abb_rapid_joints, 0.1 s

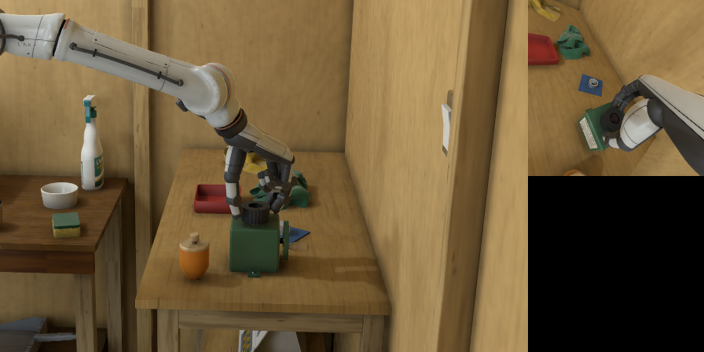R joints 6 18 91 14 49 -59, 713 25 127, -1 0 -100, 91 42 -1, 65, tips 21 23 177, 34 109 178, 9 109 178, -14 57 94, -30 55 84. Torso joints 369. Camera 398 -1622 726, 19 93 -30, 98 -19 3
MoveAbsJ [5.5,17.6,91.1,14.5,49.2,-59.1], vmax, fine, tool0;
g_MoveTo 64.5;
Set_thumb [21.2,23.4,176.7];
Set_index [33.8,109.1,178.1];
Set_middle [9.0,109.3,177.5];
Set_ring [-13.9,56.7,93.8];
Set_little [-30.2,55.4,84.3];
Set_torso [369.0];

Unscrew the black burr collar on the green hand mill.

MoveAbsJ [2.6,14.6,95.1,4.9,40.6,-35.6], vmax, fine, tool0;
g_MoveTo 64.3;
Set_thumb [20.9,22.9,176.7];
Set_index [33.7,109.0,178.1];
Set_middle [9.1,109.2,177.5];
Set_ring [-13.9,56.7,93.6];
Set_little [-30.5,55.5,84.4];
